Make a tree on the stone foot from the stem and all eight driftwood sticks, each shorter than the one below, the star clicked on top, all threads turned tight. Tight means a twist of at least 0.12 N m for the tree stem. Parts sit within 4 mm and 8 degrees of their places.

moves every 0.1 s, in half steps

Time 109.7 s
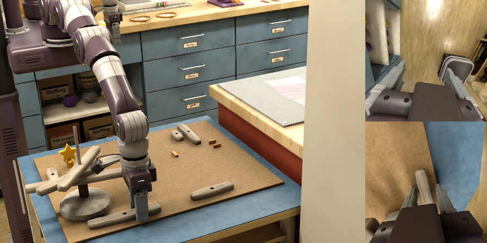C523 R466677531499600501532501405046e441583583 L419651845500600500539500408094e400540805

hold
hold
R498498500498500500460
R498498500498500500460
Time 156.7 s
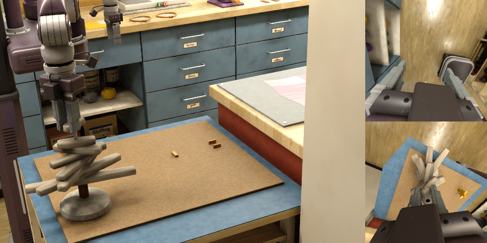C523 R430622538500600500414500550027e419526594 L419652846500600500539500408094e400541805

R500530500
R500530500
R498526500
R500514500
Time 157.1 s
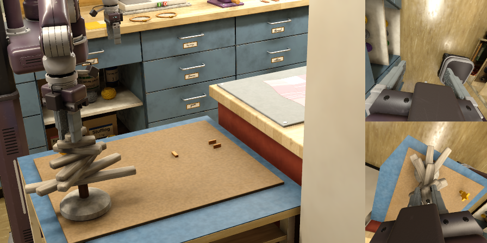C523 R430628538500600501414500550027e419529592 L419651846500600500539500408094e400541805

hold
hold
R498500500500500500517
hold
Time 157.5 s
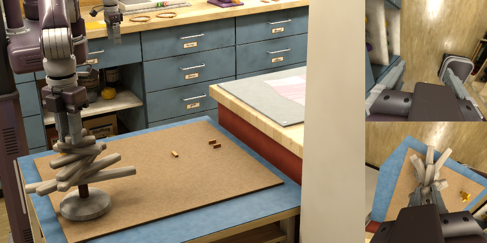C523 R430629538500600500414500550027e419530592 L419652846500600500539500408094e400541805

hold
hold
R498484498
R495456491
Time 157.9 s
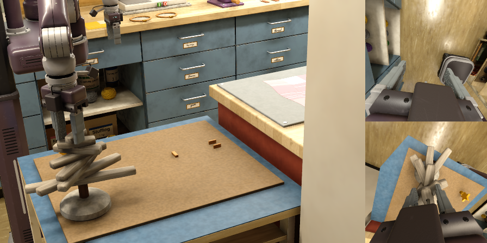C523 R430627538500600500414500550044e419529592 L419651846500600500539500408094e400541805

R479446491500504500500
R458460496500514500500
R452482526500524500500
R462492569500532500500
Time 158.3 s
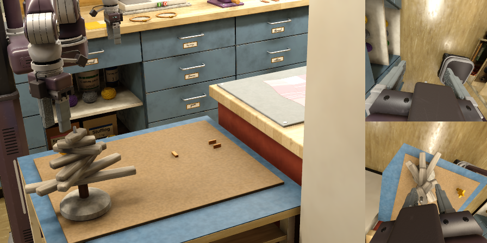C523 R422620540501600500420500560044e415524595 L419651846500600500539500408094e400541805

R473498605500536500497
R477500620500536500500
R479510618502534500500
R480526614502532500500
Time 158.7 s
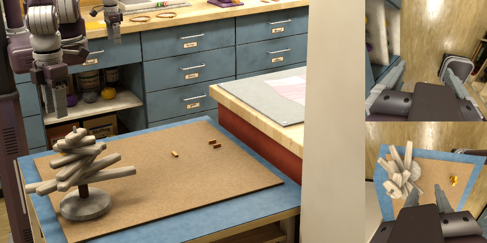C523 R417622564500600499438501578041e412514609 L419652846500600500539500408094e400541805

R481546604502528500500
R483564594502522498500
R484578587502518498500e495528503 Le500500502
R485586579502516500500
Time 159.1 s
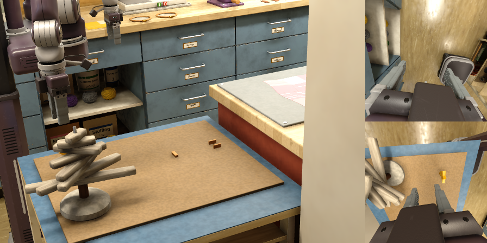C523 R414636583501600500451501587041e411515613 L419652846500600500539500408094e400541805

R488590573502512500500
R488590569500512500500
R487582563500510500500
R489566551500510500500
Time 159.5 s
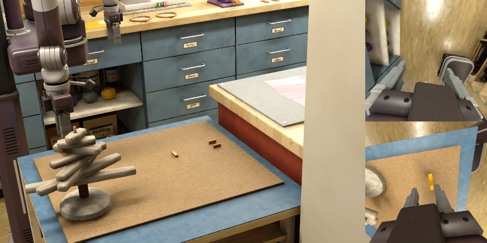C523 R411654597500600500459500591041e411526607 L419652846500600500539500408094e400541805

R493542533
R498518516
Re496508532
Re496504530
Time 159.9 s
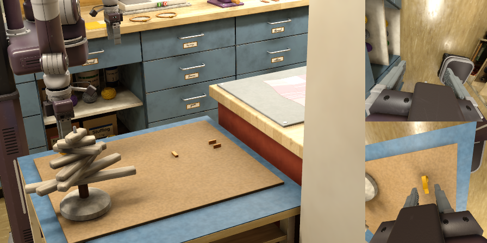C523 R411658600500600500460500592041e410531607 L419652846500600500539500408094e400541805

Re496504530
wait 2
R500522498500498500500
R501546496
R501562496e504560456
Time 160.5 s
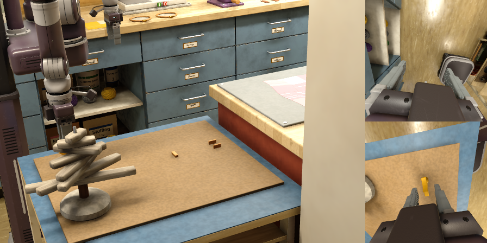C523 R411662600500600500459500591041e411535604 L419652846500600500539500408094e400541805

R501566496
R500562498
R500550500
R500530500
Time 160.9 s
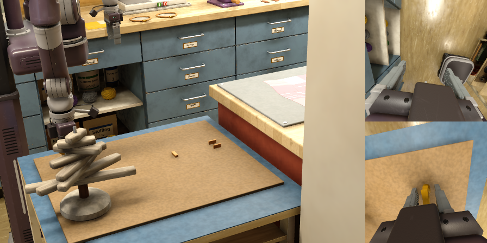C523 R411674599500600501459499591041e411548597 L419651846500600500539500408094e400541805

R500514502
R500504500
hold
hold
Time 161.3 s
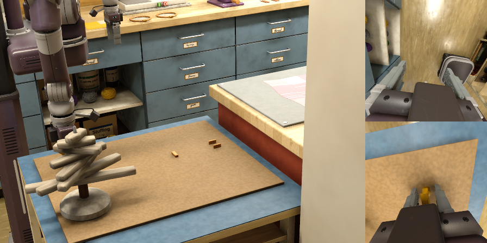C523 R411677600500600500459500591041e411550596 L419652846500600500539500408094e400541805

R500498500500500500460
hold
hold
hold
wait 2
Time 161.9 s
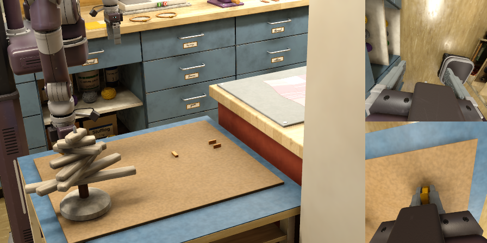C523 R411677600500600500459500591019e411550596 L419652846500600500539500408094e400541805

R498472498
R501444494
R505422477
R512414455502498500500
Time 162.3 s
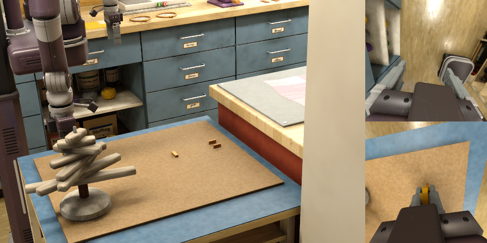C523 R411667598500600499459500591019e411540600 L419652846500600500539500408094e400541805

R519414436
R523422424502498500500
R524426419500498500500
R524426417
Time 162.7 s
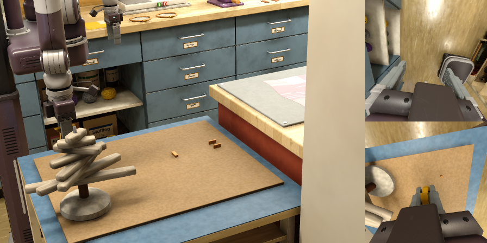C523 R416651583500600500458500591019e413527604 L419652846500600500539500408094e400541805

R524424419
R524426419
R524426419
R524426419500502500500
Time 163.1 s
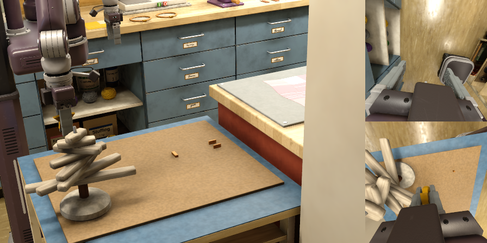C523 R420637569500600500458500591019e415520605 L419652846500600500539500408094e400541805

R524428419
R523430422500502500500
R519442436
R513456453500502500500
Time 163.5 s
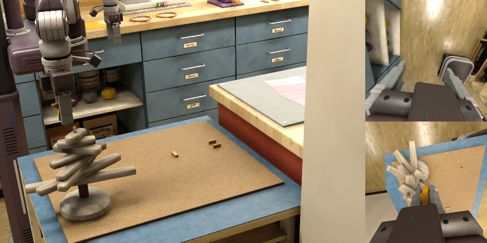C523 R425622552500600501459500591019e416519603 L419652846500600500539500408094e400541805

R506478475
R501492490
hold
hold
Re503480490
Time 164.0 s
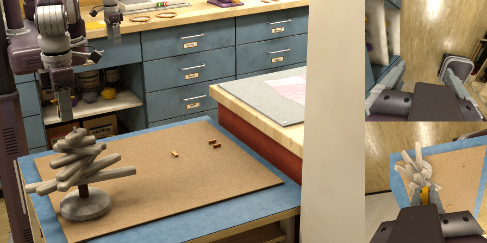C523 R426618548500600501460500591019e417519602 L419652846500600500539500408094e400541805

hold
R500500502
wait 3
R514500488
R526500475
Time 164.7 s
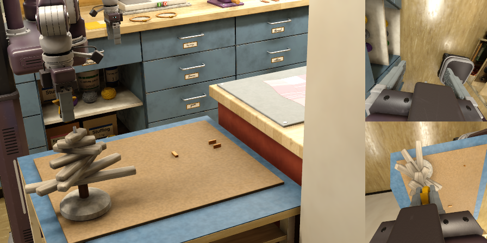C523 R428618546500600501459499591019e417520601 L419652846500600500539500408094e400541805

R528500472
R523500477498500500500
R512504488
R503508496
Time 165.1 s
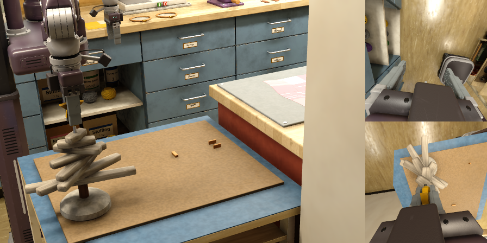C523 R432619543500600500459500591019e420523598 L419651846500600500539500408094e400541805

R498510500
R498510500
R500508500
R500504502
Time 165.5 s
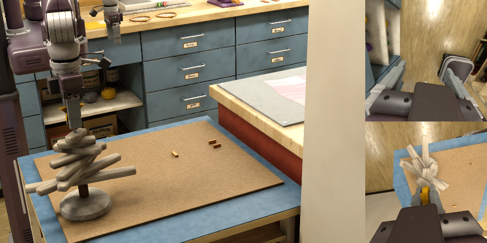C523 R432621542500600500459500591019e420524597 L419651846500600500539500408094e400541805

hold
hold
R500506502
R499512504
R499514504
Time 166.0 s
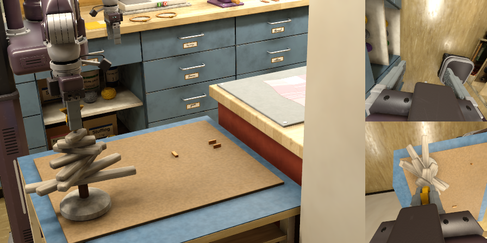C523 R432622542500600500459500591019e420524597 L419651846500600500539500408094e400541805

R499512504
R500510502
R500508502
hold
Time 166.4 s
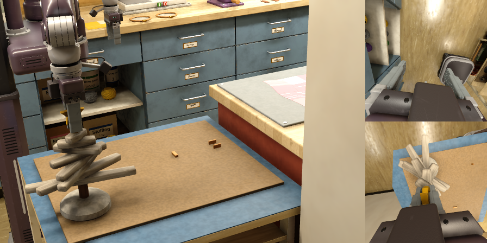C523 R432624542500600500459500591019e420525597 L419652846500600500539500408094e400541805

hold
hold
R499510504
R499512504
R500514502
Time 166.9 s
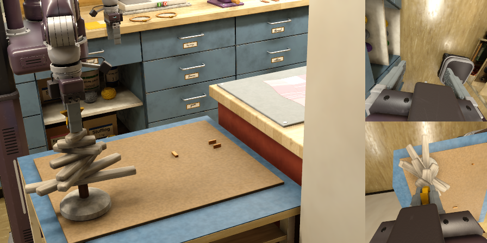C523 R432624542500600499459501591019e420525597 L419652846500600500539500408094e400541805

R500516502
hold
hold
R499510504
R499506504
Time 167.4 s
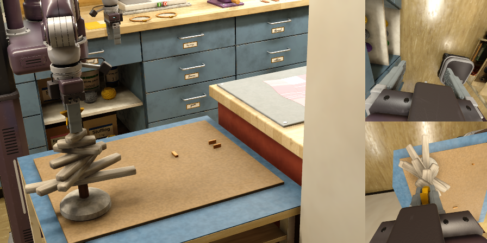C523 R432624542500600499459501591019e420525597 L419652846500600500539500408094e400541805

R499502504
hold
R499500504
hold
hold
hold
R499498504
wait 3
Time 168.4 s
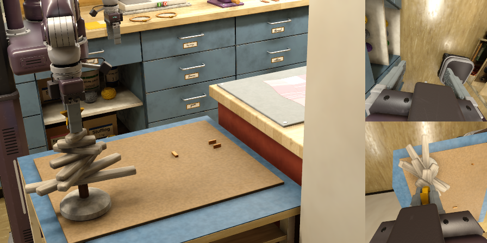C523 R432624542500600500459500591019e420525597 L419651846500600500539500408094e400541805

R499496504
hold
hold
R500496502502500500521
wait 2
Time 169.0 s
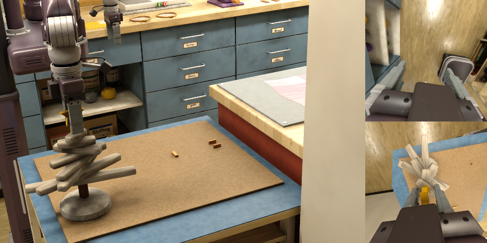C523 R432624543500600500459500591040e420525597 L419651846500600500539500408094e400541805

hold
R500494500
R500472500
R498446500
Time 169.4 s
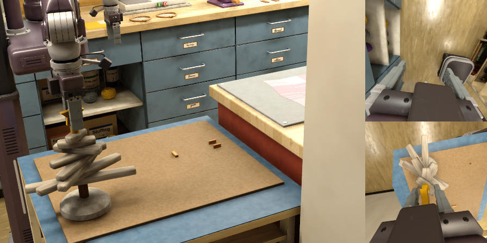C523 R432621543500600500459500591040e420524597 L419651846500600500539500408094e400541805

R498434502
R498434502
R500438502
R497442510500500500511
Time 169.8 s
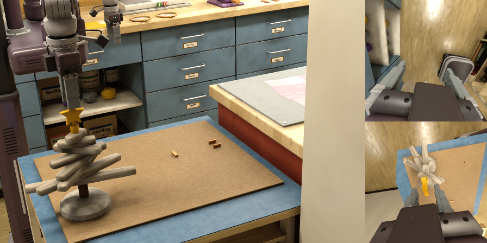C523 R432607543500600500459500591040e419518602 L419652846500600500539500408094e400541805

R490448543
R481460576500500500513
R476476600
R475490604502500500507
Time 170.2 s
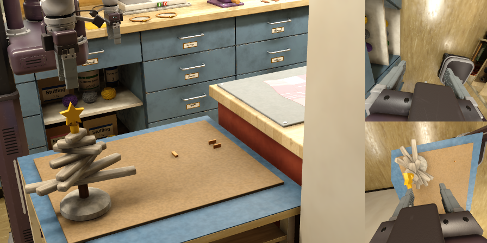C523 R428600559500600499459501591070e416507615 L419652846500600500539500408094e400541805

R479500588
R485502561
R492502529
hold
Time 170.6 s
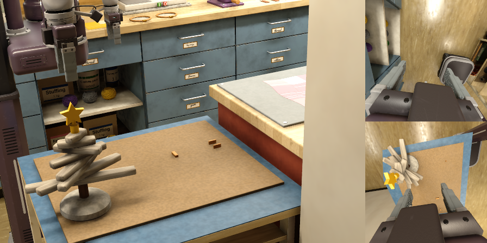C523 R426600570500600500459500591070e414503625 L419652846500600500539500408094e400541805

hold
hold
hold
hold
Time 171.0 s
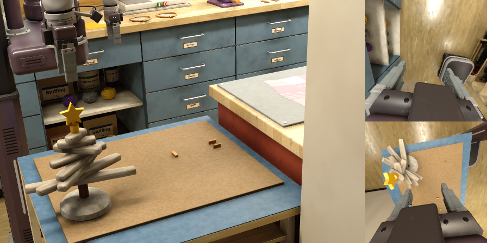C523 R426600570500600500459500591070e414503625 L419652846500600500539500408094e400541805

hold
hold
hold
hold
